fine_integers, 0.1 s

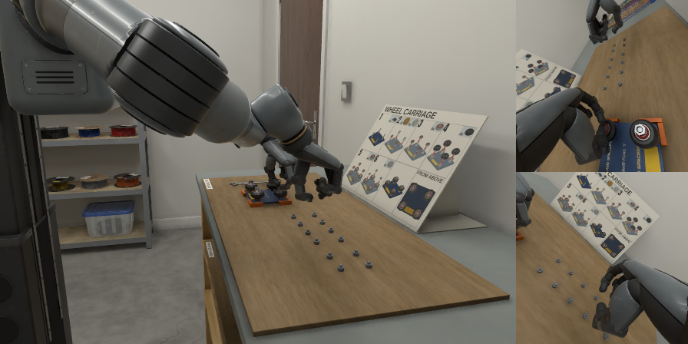R 509 -110 998, 0 0 -100, 98 19 0, 8, tips 17 29 108, 25 64 109, 6 43 75, -13 40 66. L 505 162 949, 1 1 -100, -60 80 0, 1, tips 16 -33 107, 25 -57 109, 6 -45 64, -14 -42 57. Base. Camera 243 -835 1243, 19 95 -23, 98 -19 0
50945,-10982,99840,-19949,-24261,40,831,1729,2876,10789,2547,6366,10915,560,4347,7462,-1311,4029,6640,50453,16227,94908,-9967,29665,139,106,1634,-3307,10708,2482,-5662,10871,560,-4464,6406,-1351,-4245,5689,0,0,0

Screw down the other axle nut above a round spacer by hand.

51015,-10997,99803,-19941,-24252,50,858,1659,2806,10795,2491,6378,10910,560,4348,7474,-1315,4028,6651,50647,16235,94799,-3025,31223,127,44,1834,-4136,10409,2385,-4844,10453,560,-4466,6397,-1344,-4280,5653,-4,1,1
